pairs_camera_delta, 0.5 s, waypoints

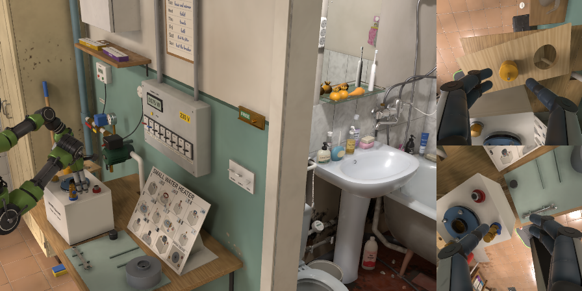R -540 151 1923, 7 82 56, 31 52 -80, 68, tips 0 -43 146, 12 42 147, -12 41 147. L -721 61 2299, -1 92 40, 91 -16 38, 56, tips 0 37 145, 12 -36 147, -12 -36 146. Base. Camera 1207, 1 -92 -40

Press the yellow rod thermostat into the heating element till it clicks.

R: position x=+160 y=+139 z=-86 rotation rx=+3.5 ry=+24.4 rz=+6.0 grip=+1 thumb thumb_x=+0 thumb_y=+0 thumb_z=+0 index index_x=+0 index_y=+0 index_z=+0 middle middle_x=+0 middle_y=+0 middle_z=+0 | L: position x=+0 y=+0 z=+0 rotation rx=+0.0 ry=+0.0 rz=+0.0 grip=+1 thumb thumb_x=+0 thumb_y=+0 thumb_z=+0 index index_x=+0 index_y=+0 index_z=-1 middle middle_x=+0 middle_y=+0 middle_z=+0 | base forward=+0 left=+0 turn_left=+0.0
